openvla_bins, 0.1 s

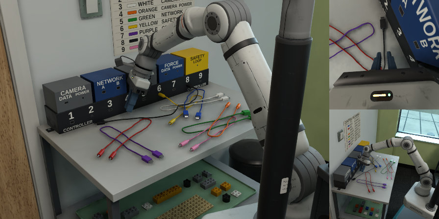R -125 -9 1285, -35 89 29, -30 -40 87, 16. Camera 574, -2 -91 -42

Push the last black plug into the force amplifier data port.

128 130 129 128 128 128 36
